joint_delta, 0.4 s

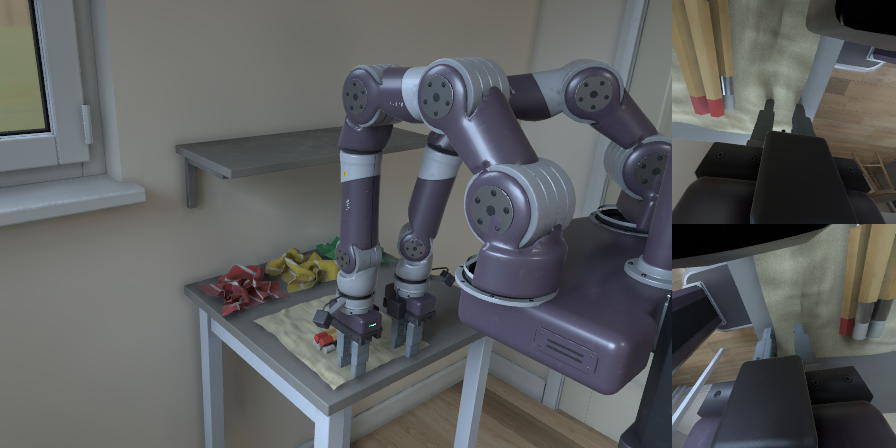R joints -40 46 43 79 0 11 -48, 338 42 793, 0 0 -100, 100 -4 0, 28. L joints -3 43 43 98 -2 -3 -88, 351 175 797, 0 0 -100, -100 5 0, 28. Torso joints 774. Base. Camera -284 803 1407, 70 -63 -35, -66 -75 5

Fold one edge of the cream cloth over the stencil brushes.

R500503500498499499500501 L501508500493499499500500 B500500500
